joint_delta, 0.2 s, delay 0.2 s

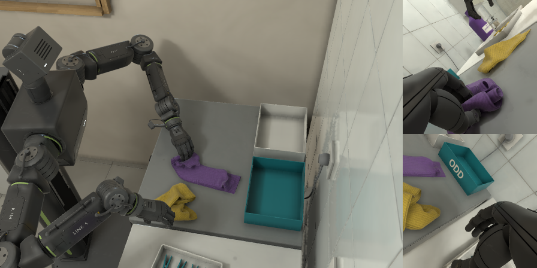R joints 98 92 -90 133 75 -66 36, 418 -322 132, 0 0 -100, 99 15 0, 44, tips 12 11 104, 18 67 105, 3 68 106, -10 68 102, -23 70 92. L joints 75 47 -100 116 43 -12 30, 464 1 14, 19 -43 -88, -37 80 -47, 4, tips 14 -34 102, 17 -50 104, 4 -51 104, -10 -48 102, -23 -49 92. Torso joints 661. Base. Camera 617 -899 1160, -5 66 -75, 100 1 -6

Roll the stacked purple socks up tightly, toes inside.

R500499500499500500500501t500500500i500500500m500500500r500500500l500500500 L535489479501534474506496t500492497i500507499m500504500r499503500l500501500 B500500500
